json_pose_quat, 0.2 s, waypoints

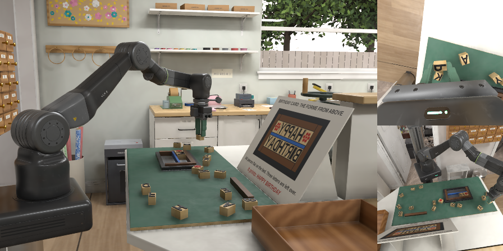R 736 270 79, 0 0 -100, 3 -100 0, 33. Camera -27 -1054 355, 46 87 -16, 88 -47 0
{"arm": {"position": [0.736, 0.270, 0.079], "rotation": [0.000, 1.000, 0.015, -0.001], "gripper": 0.033}}

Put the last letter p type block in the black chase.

{"arm": {"position": [0.717, 0.253, 0.091], "rotation": [0.001, 0.997, -0.081, -0.002], "gripper": 0.025}}
